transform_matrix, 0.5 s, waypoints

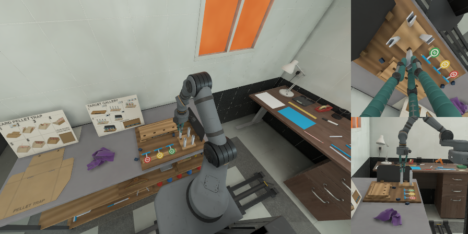R 539 -87 166, 1 0 -100, -100 3 -1, 17. Base. Camera 16 141 921, 64 -23 -73, -34 -94 0
matrix: -0.031 -0.999 0.005 0.539 -1.000 0.031 0.003 -0.087 -0.003 -0.005 -1.000 0.166; gripper: 0.017
base: 0.000 0.000 0.000

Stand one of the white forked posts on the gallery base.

matrix: -0.631 -0.776 0.003 0.593 -0.776 0.631 0.003 0.037 -0.004 -0.001 -1.000 0.200; gripper: 0.000
